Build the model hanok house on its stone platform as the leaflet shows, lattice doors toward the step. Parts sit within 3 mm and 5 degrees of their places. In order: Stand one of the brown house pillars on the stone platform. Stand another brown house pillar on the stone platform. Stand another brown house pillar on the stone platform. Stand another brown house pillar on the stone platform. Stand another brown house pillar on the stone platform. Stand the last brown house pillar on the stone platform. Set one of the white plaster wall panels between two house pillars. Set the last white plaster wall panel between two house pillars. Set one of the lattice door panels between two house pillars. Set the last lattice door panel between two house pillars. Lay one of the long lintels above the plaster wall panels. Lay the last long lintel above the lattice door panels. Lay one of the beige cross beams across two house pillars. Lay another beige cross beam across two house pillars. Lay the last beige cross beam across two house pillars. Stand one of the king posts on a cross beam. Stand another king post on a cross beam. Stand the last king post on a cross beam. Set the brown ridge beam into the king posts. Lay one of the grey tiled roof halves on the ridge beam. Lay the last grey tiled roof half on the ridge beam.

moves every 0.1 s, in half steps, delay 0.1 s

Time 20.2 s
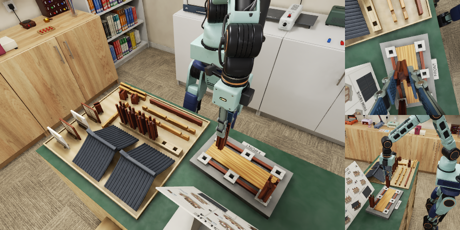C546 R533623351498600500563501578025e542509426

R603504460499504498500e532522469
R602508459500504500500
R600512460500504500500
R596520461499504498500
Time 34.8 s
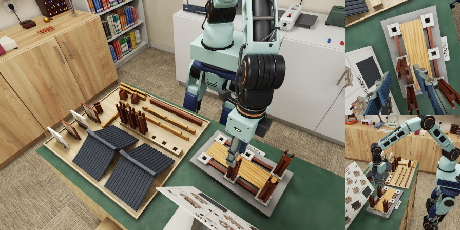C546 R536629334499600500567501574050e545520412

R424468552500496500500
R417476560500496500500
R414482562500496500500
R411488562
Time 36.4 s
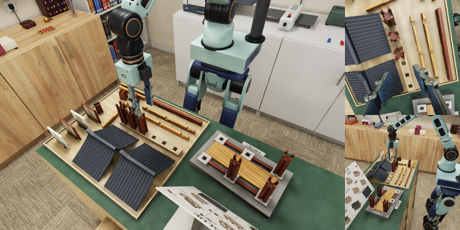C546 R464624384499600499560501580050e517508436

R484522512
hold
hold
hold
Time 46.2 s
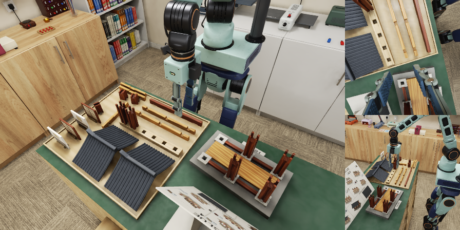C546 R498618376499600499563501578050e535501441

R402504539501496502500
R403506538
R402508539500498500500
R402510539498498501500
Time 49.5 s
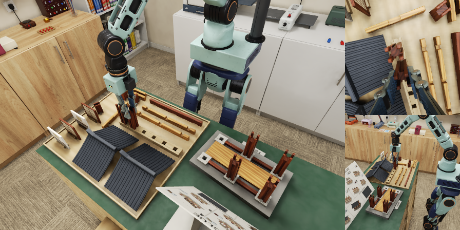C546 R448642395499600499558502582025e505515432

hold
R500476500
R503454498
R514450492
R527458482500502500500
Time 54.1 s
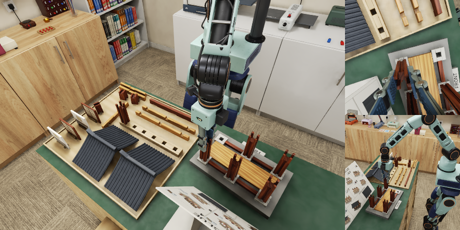C546 R517640351498600499567502574025e539515417

hold
hold
hold
R500500500
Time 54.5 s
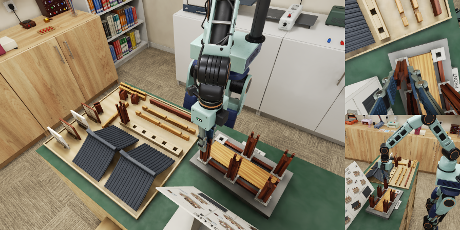C546 R517640352498600500567501574028e539516417

hold
hold
hold
hold
R500474500
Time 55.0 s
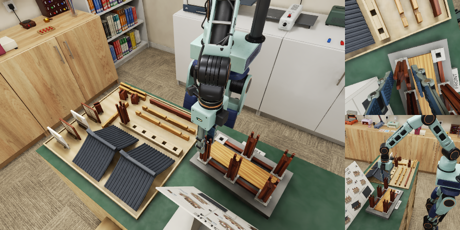C546 R517640352498600500567501574042e539516417

R500448500498500501508
R495438504
R486444508500498500500
R463454520
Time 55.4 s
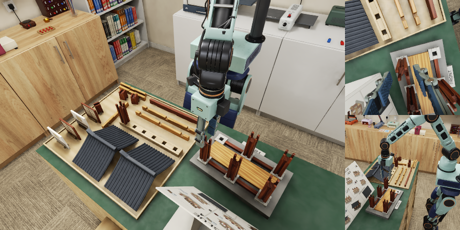C546 R517630352498600499567502574050e540512422

R442460536502496499500
R424468549
R415476556502496499500
R410484557500496500500
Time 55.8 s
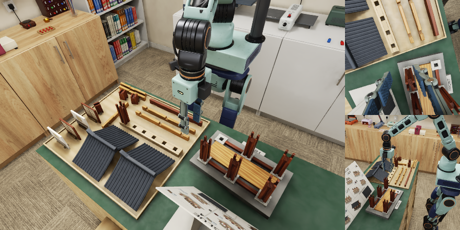C546 R503622361498600499566502576050e536507429

R410486557500496500500
R412490556
R410492557501498502500
R409496558501496502500
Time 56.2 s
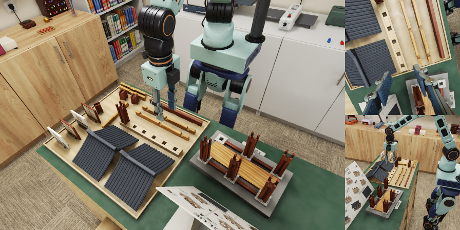C546 R483619373498600499564502577050e529505435

R410498560
R410502557502498499500
R410504557500496500500
R409508558
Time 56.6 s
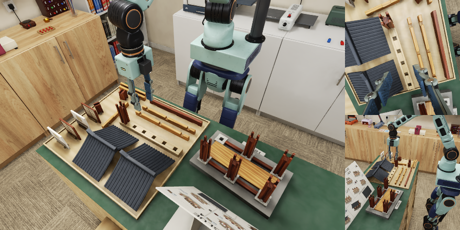C546 R464619386499600500562501579050e522505437

R412514559501496502500
R415520554
R423526548500498500500
R443530538500498500500
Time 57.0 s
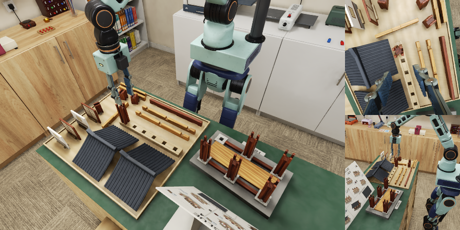C546 R445622398499600500559500580050e512509438

R464534525
R484522509500498503500
R497506502
hold
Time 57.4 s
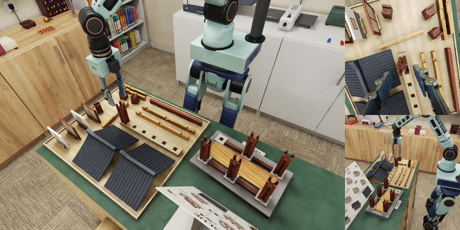C546 R438628402499600500558501581050e505513437

hold
R500514500
R501528502499500498500
R502538503
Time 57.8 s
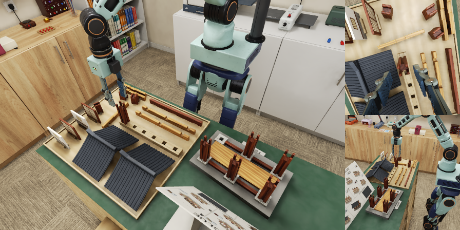C546 R438630403498600500558501581050e505513437

R501540502
R500540500
R500538500
R501530502
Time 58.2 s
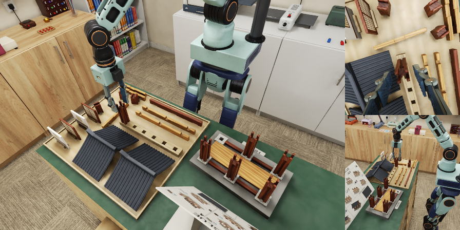C546 R438638403499600500558501582050e502516435

R501522502
R500512500
hold
hold
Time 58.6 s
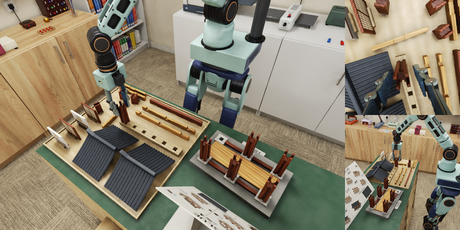C546 R438642403499600500558501581050e500518434

R500500500500500500464
R500500500
hold
hold
hold
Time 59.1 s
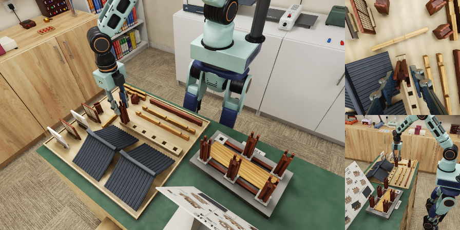C546 R438642403499600500558501581030e500518434

hold
hold
hold
hold
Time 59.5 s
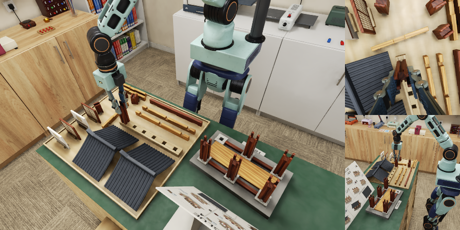C546 R438642403499600500558501581025e500518434

hold
R500474500
R503450498
R520444493500502500500
R540454487
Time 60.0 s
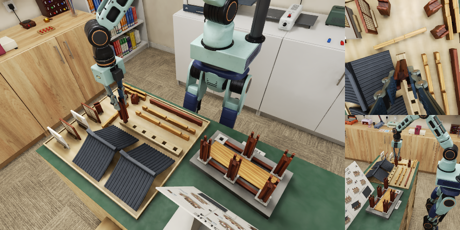C546 R439635403499600499558501581025e502515435

R567460480502502499500
R588466471502504499500
R599472466
R602480466502504499500
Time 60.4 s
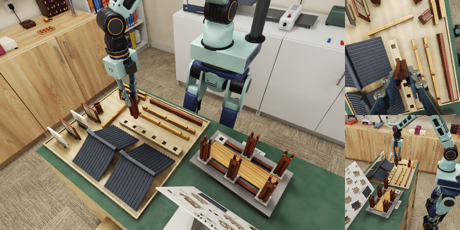C546 R455627397499600499560501580025e513508438

R603484468
R603488468499504498500
R602492466
R602494466502502499500
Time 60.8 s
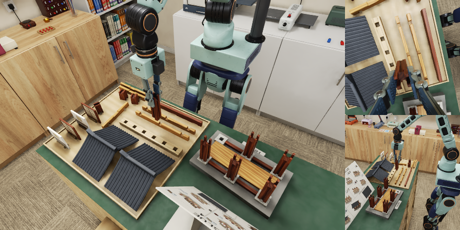C546 R477624390498600499563502578025e526502441

R604496465502504499500
R606498465
R603502468500502500500
R604504465499504498500
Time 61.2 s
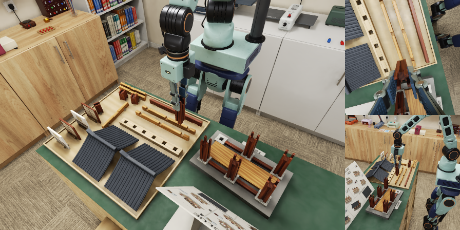C546 R500624383498600500564501577025e535500443

R602508466500504497500
R602514469502504499500
R599520468500504500500
R592526469
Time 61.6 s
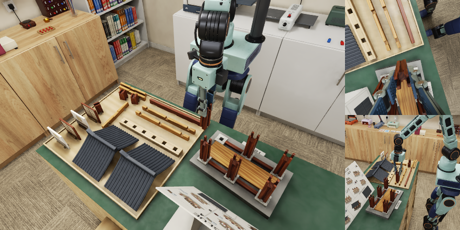C546 R523626376498600500567501575025e542500441

R566534478499502498500
R540536487
R519522496499502498500
hold
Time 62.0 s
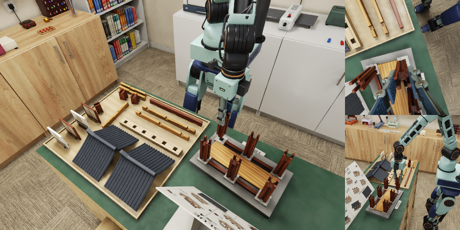C546 R536633371499600500568501574025e547503435

hold
hold
hold
R500504500502498499500
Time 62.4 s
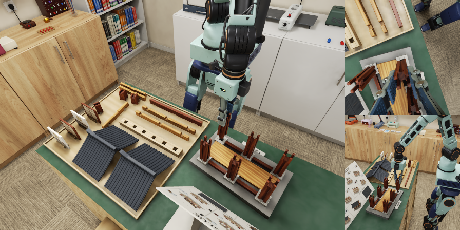C546 R536633371499600499568501573025e547503435

R500508500
R499510498
R500510500
R502510499
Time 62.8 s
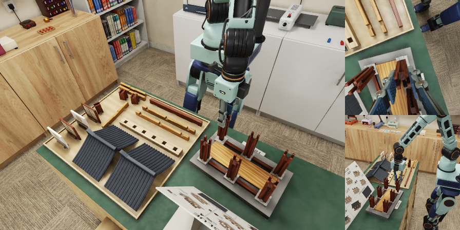C546 R536635371499600500567500574025e546504434

R500510500
R500508500
R500508500
R500510500
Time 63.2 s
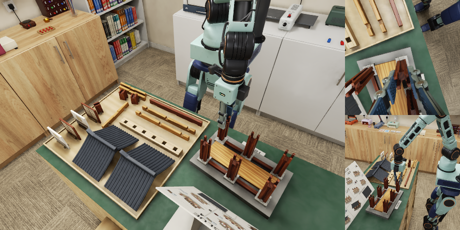C546 R536637371499600500567500574025e546505432

R500510500
R500510500
R500510500
R500510500
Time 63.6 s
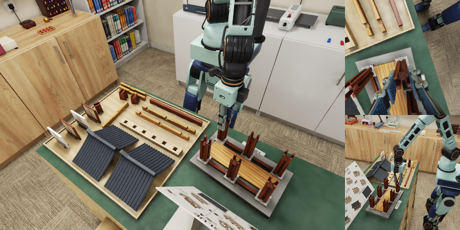C546 R536639371499600500567500574025e546505431

R500508500
R500506500
hold
hold
R500500500500500500517
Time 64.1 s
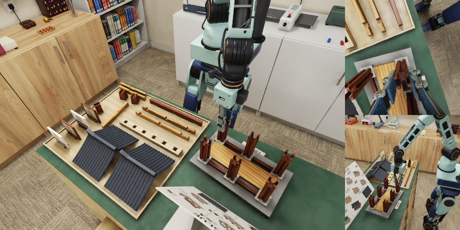C546 R536641371499600500567500574025e546506430

hold
hold
hold
hold
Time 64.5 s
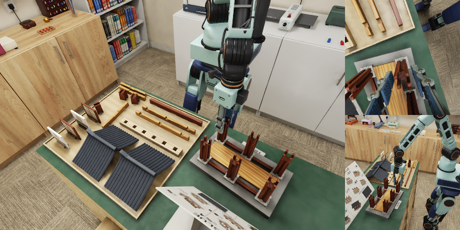C546 R536641371499600500567500574042e546506430

hold
R500474500
R497446500500500500488
R491438502
R481448504
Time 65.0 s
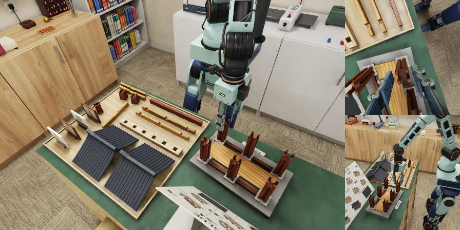C546 R536635371499600500567501574041e546504434

R454460509
R426470515500498500500
R406480521500496500500
R395486524
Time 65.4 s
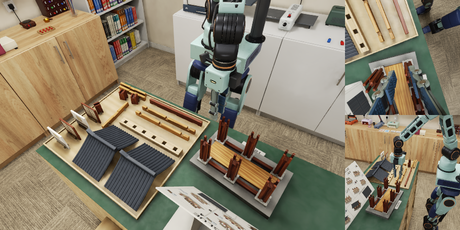C546 R526625373499600500567501574030e543501440

R392492523
R392496523500498500500
R391498524
R392500523501498502500
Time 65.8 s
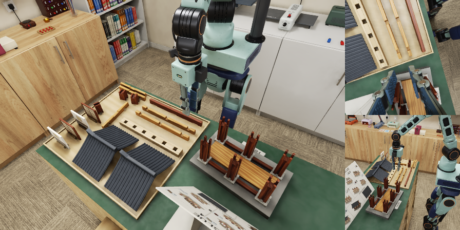C546 R503623378500600500566500576030e536501441

R392502523501498502500
R391504524
R392504523498498501500
R391506524
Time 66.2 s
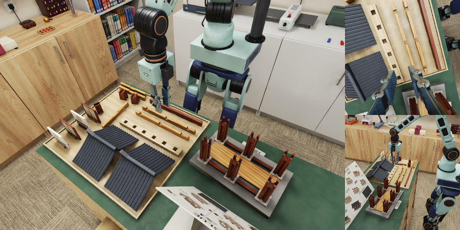C546 R479623384500600500565500576030e527504438

R391508524498498501500
R391510524
R391510524500498500500
R392512523
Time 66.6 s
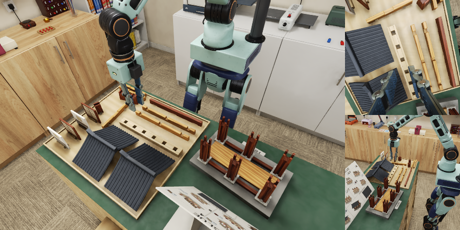C546 R455625389500600500563500577030e515509434

R392514523500498503500
R394514525
R394514525498498501500
R391518524498498501500
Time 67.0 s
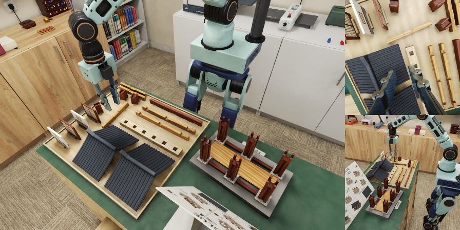C546 R432628394500600500562500578030e501519432

R391522524
R394526525500498503500
R400530523
R407534520497498502500
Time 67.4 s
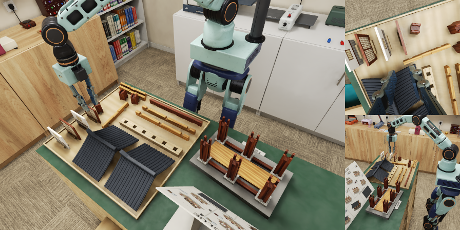C546 R408632399500600500561500579030e484533432

R429538516497498502500
R454536509
R478522504
hold
